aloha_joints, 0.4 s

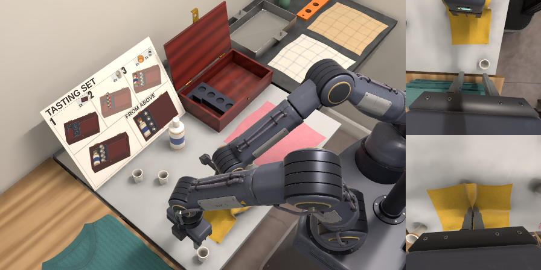R joints -55 75 2 66 -16 57 69, 351 264 31, 0 0 -100, -3 -100 0, 3. L joints 39 12 5 111 -24 48 -112, 336 434 107, 0 -1 -100, -100 4 0, 43. Torso joints 495. Base. Camera 23 764 1149, 39 -47 -80, -76 -64 1
[0.673, 0.214, 0.082, 1.936, -0.414, 0.836, -1.950, 0.39, -0.968, 1.301, 0.037, 1.148, -0.271, 1.003, 1.198, 0.02, 0.495, 0.000, 0.000, 0.000]

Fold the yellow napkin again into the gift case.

[0.673, 0.214, 0.082, 1.936, -0.414, 0.836, -1.950, 0.39, -0.943, 1.144, 0.066, 1.134, -0.275, 1.173, 1.157, 0.04, 0.495, 0.000, 0.000, 0.000]
